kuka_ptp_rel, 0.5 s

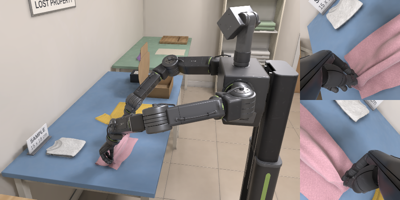R joints 87 20 -120 74 71 -48 68, 598 -94 45, -24 0 -97, 97 -1 -24, 0, tips 12 37 104, 19 41 105, 3 40 106, -11 38 102, -24 40 92. L joints 87 26 -119 73 74 -46 59, 608 144 44, -25 0 -97, -97 1 25, 0, tips 14 -38 105, 19 -46 107, 3 -37 105, -10 -38 102, -23 -40 92. Torso joints 754. Base. Camera 247 1091 821, 16 -89 -42, -98 -17 -1

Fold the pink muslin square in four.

R: PTP_REL {A1 2.64, A2 1.37, A3 0.14, A4 3.47, A5 -3.60, A6 -2.38, A7 6.92}
L: PTP_REL {A1 2.15, A2 -1.12, A3 -0.17, A4 -2.32, A5 2.21, A6 2.40, A7 -5.74}
